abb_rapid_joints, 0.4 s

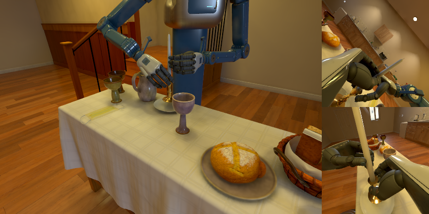R joints -29 54 -3 123 79 -38 7, 425 -248 175, -17 63 -76, 97 26 0, 29, tips 21 40 176, 30 94 179, 6 85 178, -17 84 173, -39 87 155. L joints -7 17 -51 114 2 -4 91, 425 -229 293, 0 -100 2, -100 0 -5, 10, tips 21 -50 176, 29 -81 178, 6 -81 177, -18 -79 173, -39 -79 155. Torso joints 604. Camera 1370 -365 492, -89 7 -46, 9 100 -3
T_ROB_R: MoveAbsJ [-28.9,53.6,-3.5,123.4,79.5,-37.8,7.1], vmax, fine, tool0;
T_ROB_R: g_MoveTo 28.9;
T_ROB_R: Set_thumb [21.4,39.7,176.1];
T_ROB_R: Set_index [29.8,94.4,178.5];
T_ROB_R: Set_middle [6.0,85.4,177.6];
T_ROB_R: Set_ring [-17.4,84.0,172.7];
T_ROB_R: Set_little [-39.5,86.9,155.1];
T_ROB_L: MoveAbsJ [-7.1,16.5,-50.6,114.3,2.1,-4.4,91.1], vmax, fine, tool0;
T_ROB_L: g_MoveTo 10.1;
T_ROB_L: Set_thumb [20.9,-49.6,176.3];
T_ROB_L: Set_index [29.1,-80.8,178.2];
T_ROB_L: Set_middle [5.7,-81.2,177.3];
T_ROB_L: Set_ring [-17.8,-79.4,172.6];
T_ROB_L: Set_little [-39.4,-78.8,155.3];
Set_torso [603.8];

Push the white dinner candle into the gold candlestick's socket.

T_ROB_R: MoveAbsJ [-29.0,53.7,-3.3,123.5,79.6,-37.8,7.1], vmax, fine, tool0;
T_ROB_R: g_MoveTo 14.0;
T_ROB_R: Set_thumb [25.2,64.9,169.0];
T_ROB_R: Set_index [28.8,77.2,173.4];
T_ROB_R: Set_middle [6.3,79.5,174.8];
T_ROB_R: Set_ring [-17.9,84.1,172.7];
T_ROB_R: Set_little [-38.9,86.8,155.1];
T_ROB_L: MoveAbsJ [-7.2,16.5,-50.7,113.3,2.2,-3.6,91.0], vmax, fine, tool0;
T_ROB_L: g_MoveTo 0.0;
T_ROB_L: Set_thumb [18.9,-74.6,167.3];
T_ROB_L: Set_index [28.4,-64.0,171.5];
T_ROB_L: Set_middle [5.7,-74.1,173.9];
T_ROB_L: Set_ring [-17.1,-76.9,171.6];
T_ROB_L: Set_little [-39.3,-78.8,155.3];
